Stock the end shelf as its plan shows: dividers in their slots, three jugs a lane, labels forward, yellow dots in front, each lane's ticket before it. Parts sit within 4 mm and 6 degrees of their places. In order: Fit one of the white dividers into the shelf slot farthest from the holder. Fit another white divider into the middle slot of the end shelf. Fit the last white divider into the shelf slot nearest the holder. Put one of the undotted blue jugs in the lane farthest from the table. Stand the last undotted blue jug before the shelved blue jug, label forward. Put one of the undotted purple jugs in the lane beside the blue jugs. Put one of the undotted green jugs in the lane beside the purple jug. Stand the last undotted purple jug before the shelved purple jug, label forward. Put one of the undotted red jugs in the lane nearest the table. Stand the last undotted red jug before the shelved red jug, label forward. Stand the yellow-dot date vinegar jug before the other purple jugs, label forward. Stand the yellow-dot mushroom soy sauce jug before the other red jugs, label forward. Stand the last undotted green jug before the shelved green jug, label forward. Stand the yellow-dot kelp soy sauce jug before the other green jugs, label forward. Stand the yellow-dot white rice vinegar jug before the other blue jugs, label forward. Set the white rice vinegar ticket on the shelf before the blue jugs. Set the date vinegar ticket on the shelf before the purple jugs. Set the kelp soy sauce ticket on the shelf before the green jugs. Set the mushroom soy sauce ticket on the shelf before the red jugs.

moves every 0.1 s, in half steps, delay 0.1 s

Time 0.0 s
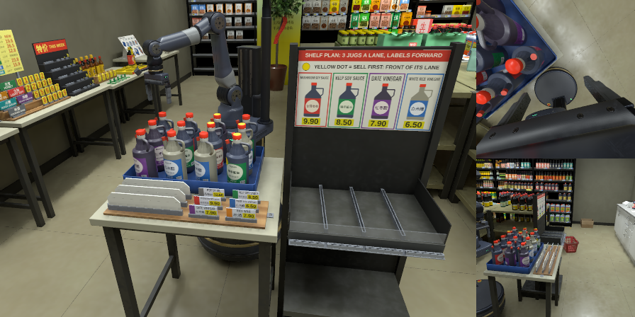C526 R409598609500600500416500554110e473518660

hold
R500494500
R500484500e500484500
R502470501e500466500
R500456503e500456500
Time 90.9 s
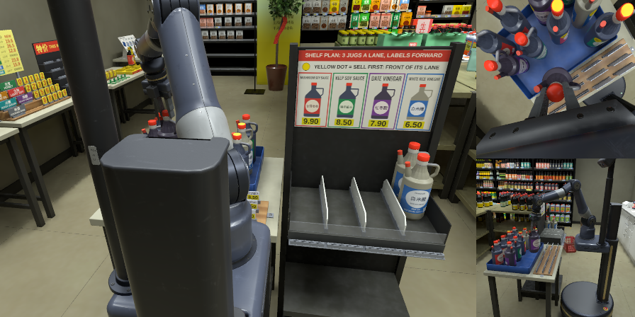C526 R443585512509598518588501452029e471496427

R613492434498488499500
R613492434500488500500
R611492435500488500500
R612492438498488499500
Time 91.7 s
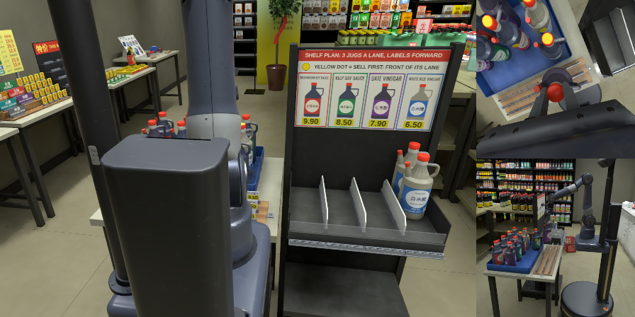C526 R492585486506598520595501469029e487487399

R623496471498488499500
R626496480500488500500
R626496493500488500500
R630498501501488498500
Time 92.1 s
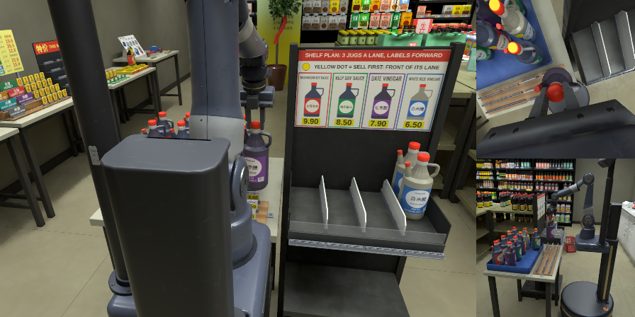C526 R519585480503598520598501479029e491488400

R627498509501488498500
R628498511500488500500
R628498514498488499500
R628498514501488498500
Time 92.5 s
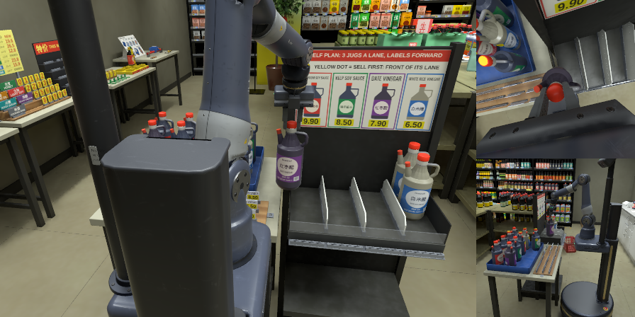C526 R547586482502598520599501489029e503491410

R627498516501488498500
R627498516501488498500
R625498515501490498500
R625498515500490500500
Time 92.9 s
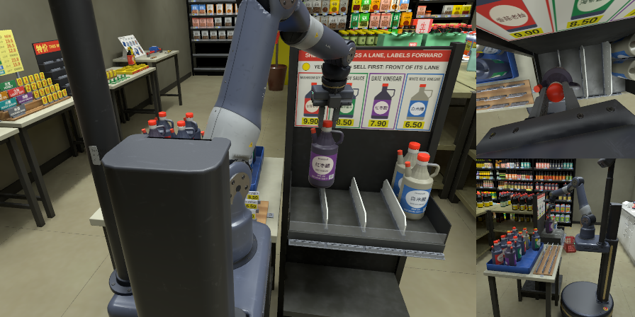C526 R574587485500598520600500498029e520499420

R624498513500490500500
R622498512501492498500
R609496510502494497500
R595496509502494497500
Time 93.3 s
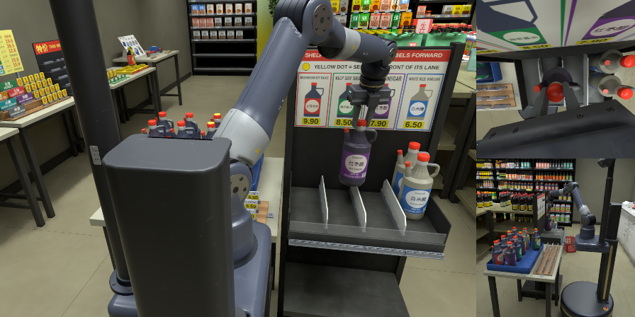C526 R601588488498598520600501505029e538513427

R569494508
R548494505501498498500
R523492502
hold
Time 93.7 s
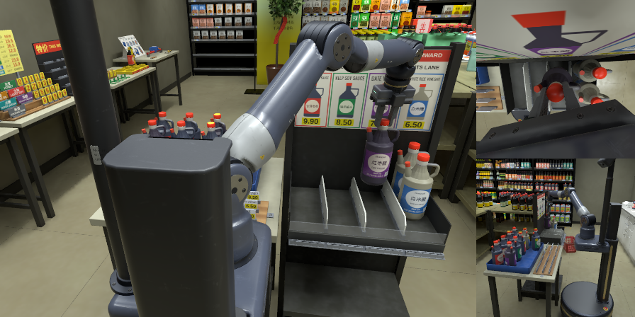C526 R616588490498598520600500508029e547523430

hold
hold
hold
hold
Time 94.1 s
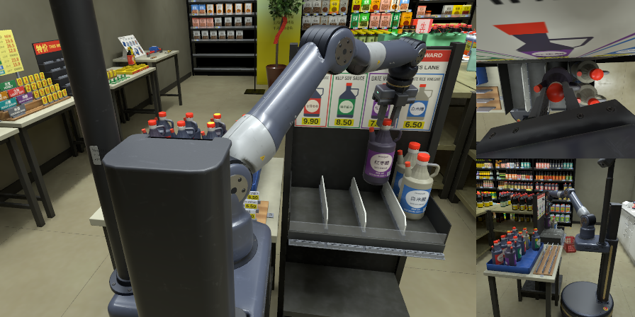C526 R616588490499598520600500508029e547522430

hold
hold
R494490498
hold
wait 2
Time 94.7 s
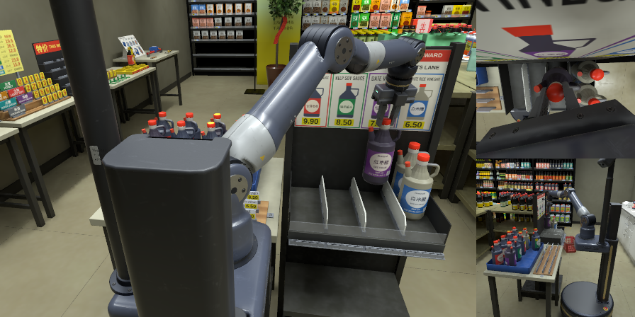C526 R615588490499598520600500508029e546522430

R499512509
R497532520502498501500
R496544522
R498542513
R496542505
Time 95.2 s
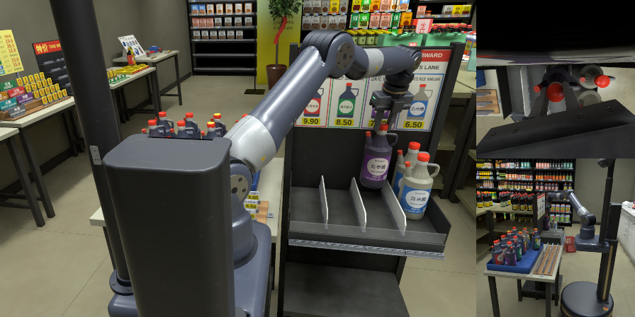C526 R616596494498598521600500509029e548527433

R497542500
R497538498
R497528498
R497518498
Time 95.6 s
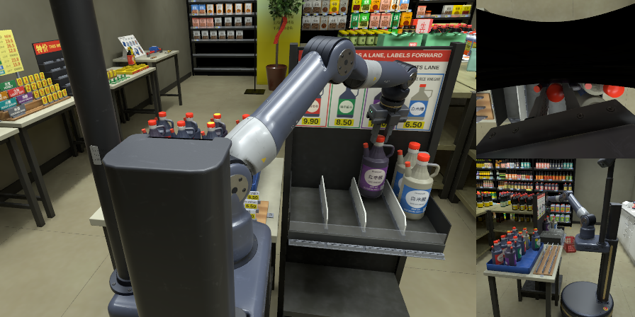C526 R616607495498598521600500509029e550529434

R498512499
R498504499
hold
hold
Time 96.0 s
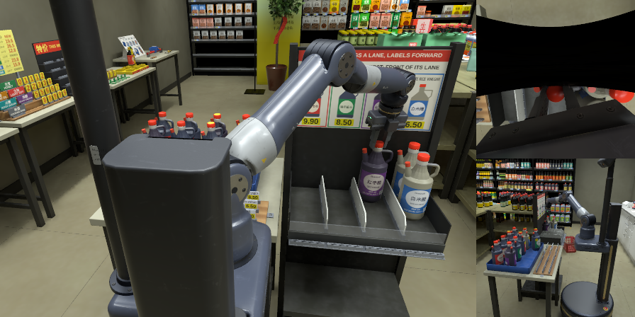C526 R615610495498598521600500509029e550530435

hold
hold
R498502496500500500523
hold
hold
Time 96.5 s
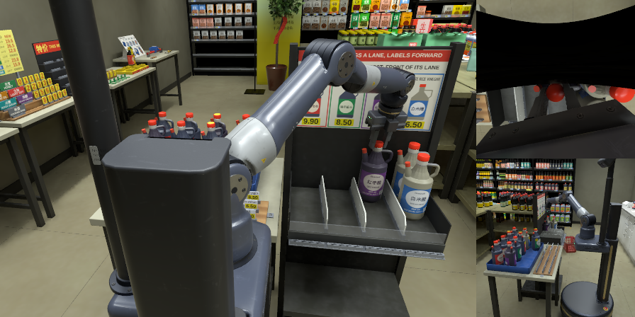C526 R615610494498598521600500509040e550530435

hold
R498498499
hold
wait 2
R498484496
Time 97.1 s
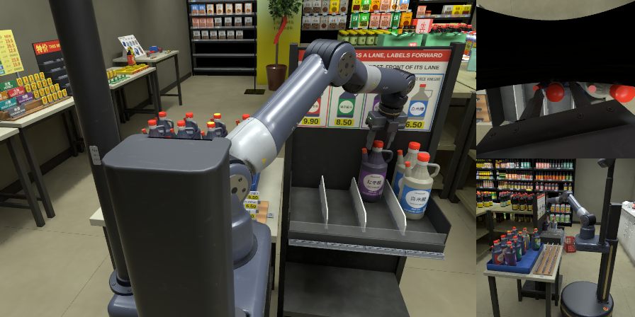C526 R615610494498598521600500509052e550530435

R500456490
R477440484
R439444482500498500500
R402460485
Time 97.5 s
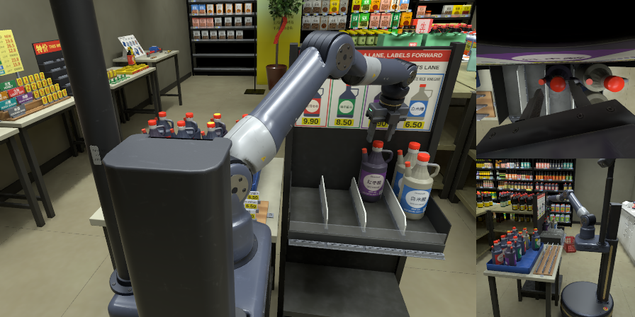C526 R610600492498598521600500509052e544521432

R383482487
R375494491
R374498493499498502500
R374498497
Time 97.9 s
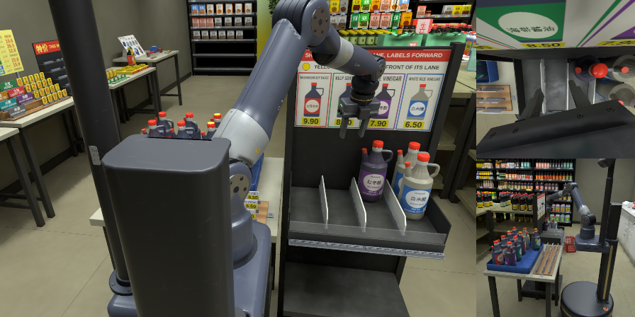C526 R584598490498598521600500510052e528505426

R373500504500498500500
R373500514500498500500
R378498522
R380498532499498502500
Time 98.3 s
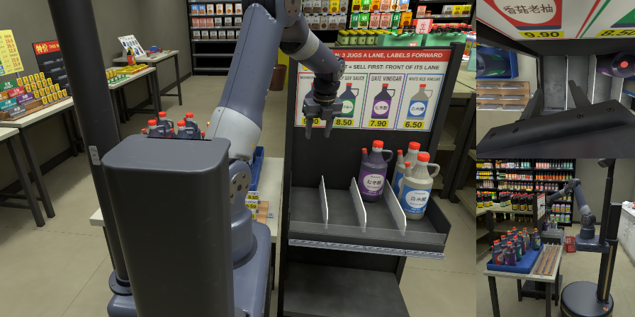C526 R556598493498598521599500511052e513497423

R382500540
R386500548502498501500
R388500555502496501500
R390500556
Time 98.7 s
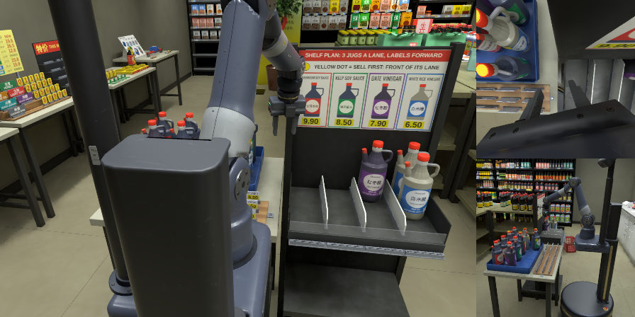C526 R531598503498598520599500513052e503496426

R390500559
R390500559500498500500
R392500560
R392500560502498501500
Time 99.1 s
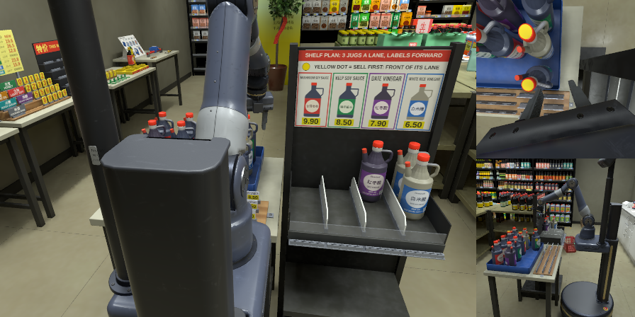C526 R507598517498598520599500514052e495498433

R392500557
R390498559500496503500
R390498559
R393500558
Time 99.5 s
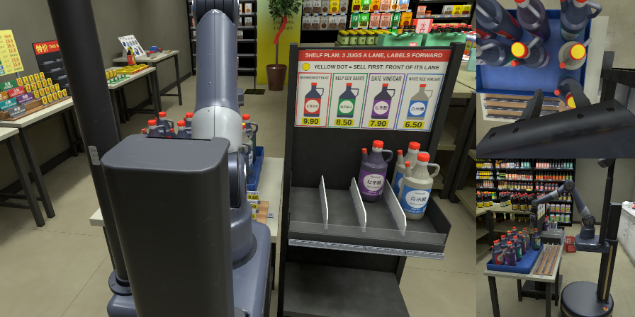C526 R483598530496598520599500516052e486503442

R392500557
R394500557502498501500
R393500558
R400500553500498500500
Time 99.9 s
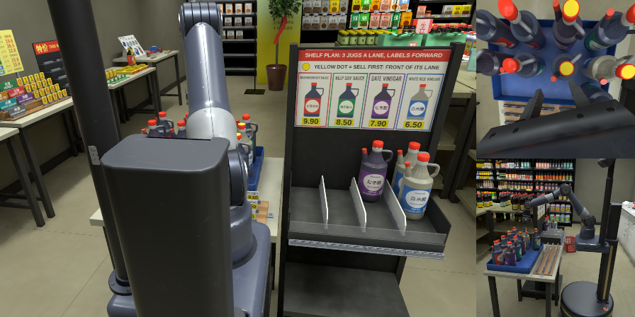C526 R459599543496598520599501516052e475513453

R411498547
R431498537
R450498525
R469498515
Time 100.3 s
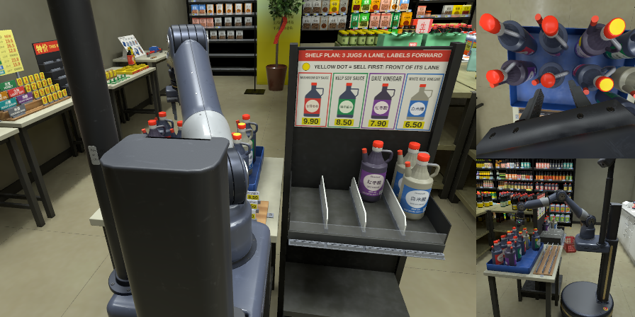C526 R442599551497598519599500517052e467524460

R489498505
R500498500
hold
hold
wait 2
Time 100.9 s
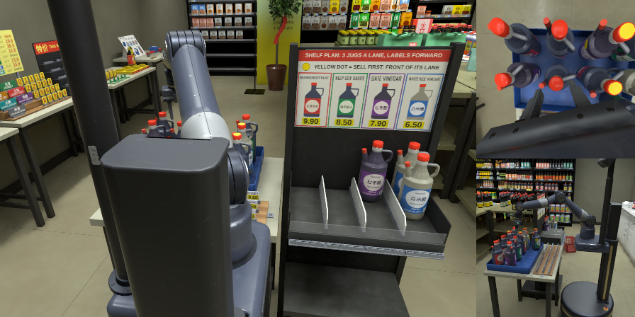C526 R441599553496598519599500517052e466525461

hold
R505496496
R506496495
R505498496
hold
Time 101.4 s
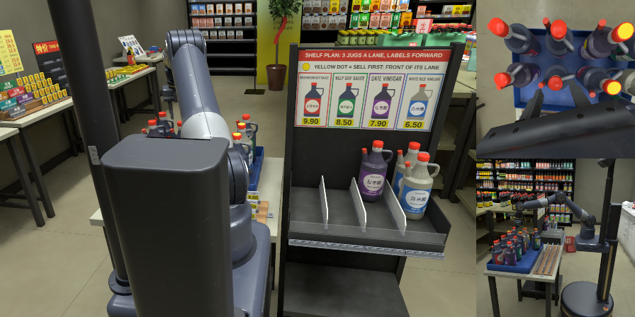C526 R441599552496598520599501517052e467524461

hold
R502518501
R501538506503500500500
R500546507
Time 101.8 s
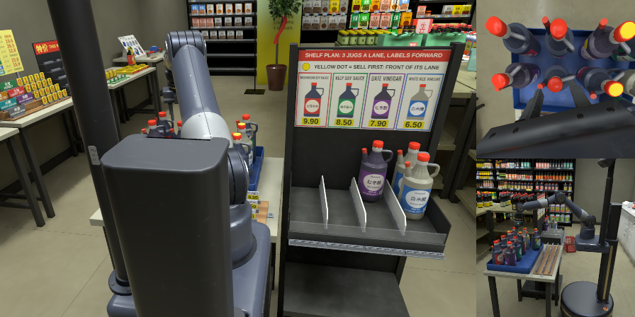C526 R441603553496598520599500517052e466526462

R499536504
R500520503
R503504500
hold
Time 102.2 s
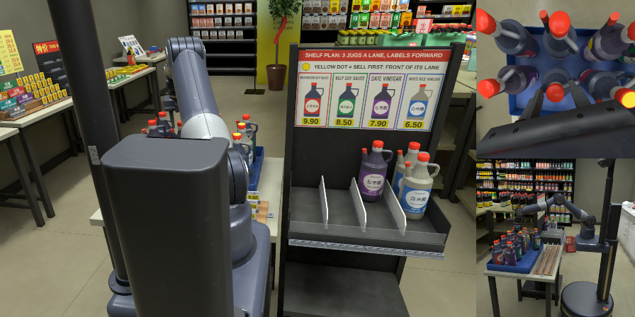C526 R441609554496598520599500517052e466529464

hold
R501498498
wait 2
R502498497500500500460
R502498497500500500460
R502498497500500500460
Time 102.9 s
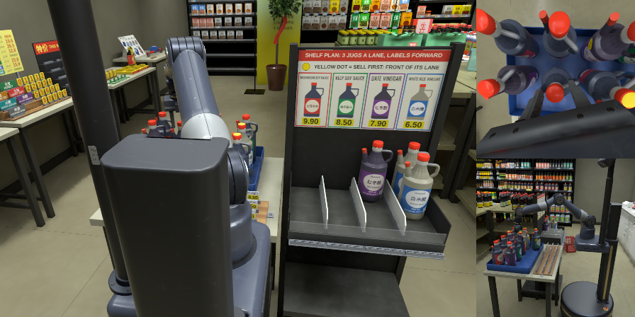C526 R441609555497598520599500517043e466529464

R501496498500500500461
hold
R502496497
R502492497
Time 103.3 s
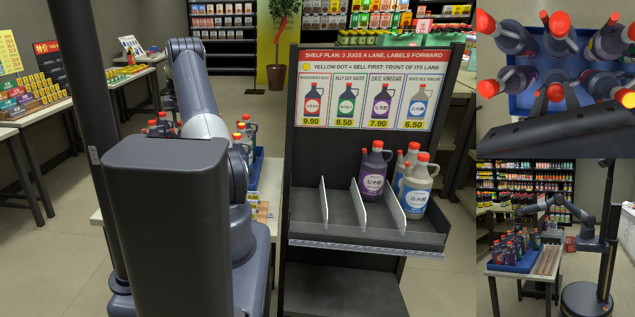C526 R441609555497598520599500517031e466529464

R502468497
R502434497
R501394496
R502374484503502502500
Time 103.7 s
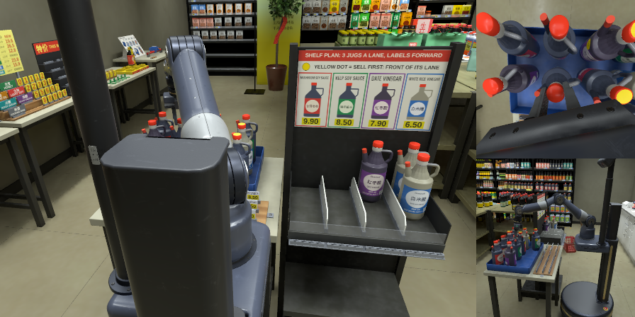C526 R441597554497598519599500517030e466526462

R506402445
R510448401503504500500
R514478372500506500500
R515486367497506500500
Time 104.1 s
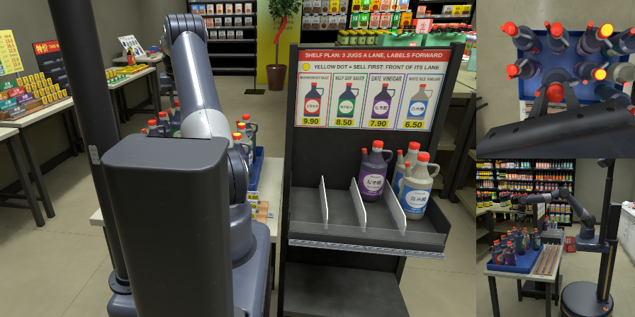C526 R442585540497598521599500514030e470507445

R523492370497506500500
R532492375498506499500
R550492383500506500500
R570492393500506500500
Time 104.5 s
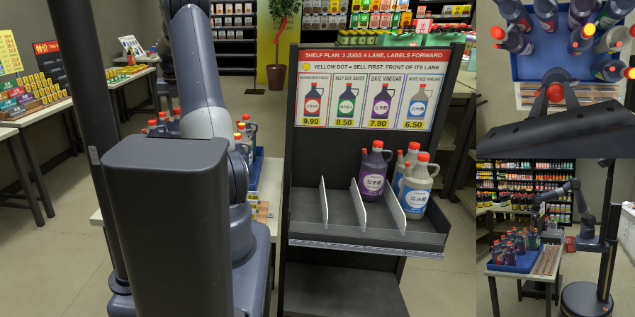C526 R448585512498598521600500510030e476494423

R592492411498506499500
R608492430498508499500
R618492450500508500500
R624492466500508500500
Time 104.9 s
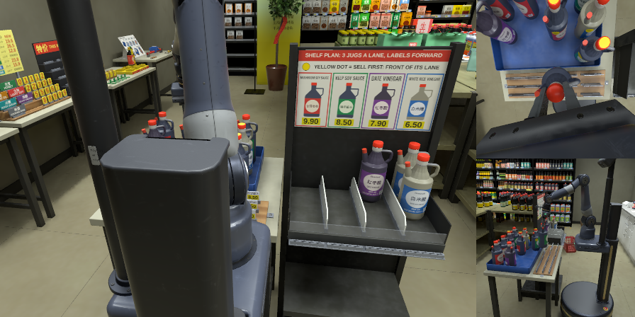C526 R468585495499598521600500505030e484489407

R628492474500508500500
R630492478501508498500
R630492478501508498500
R630492478500508500500
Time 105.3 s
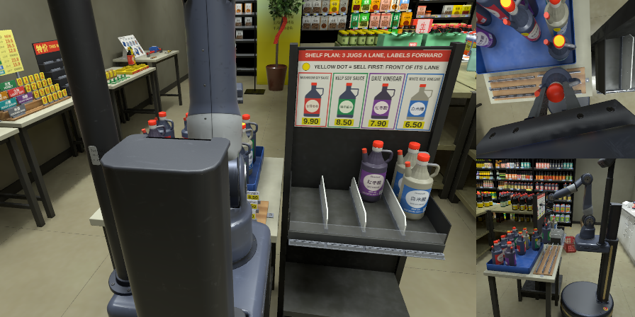C526 R499585488500598521600500498030e488488402

R630494478500508500500
R632494478500508500500
R631492479501506498500
R631492479501506498500
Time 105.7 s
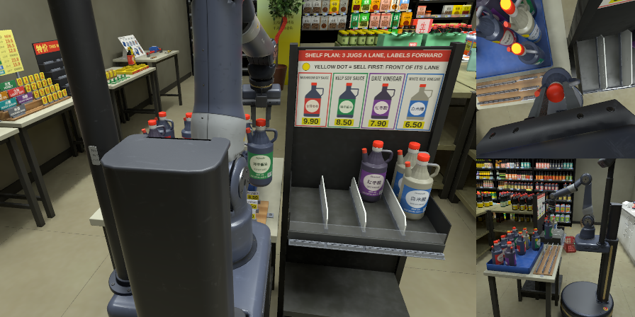C526 R523585484501598521600501493030e493488403

R629494480500508500500
R632494482500508500500
R632494492501506498500
R631496504501506498500
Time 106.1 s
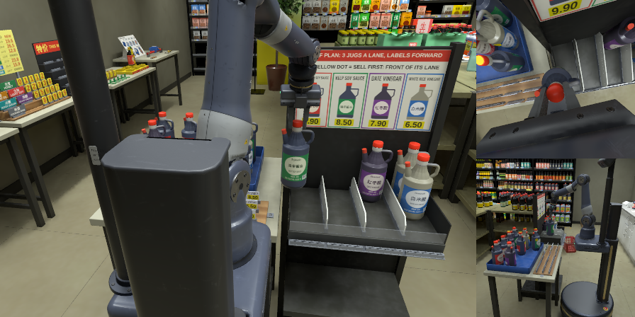C526 R551585480502598521599500488030e503491409

R628500521500506500500
R619502537501506498500
R604504548501504498500
R584504551501504498500
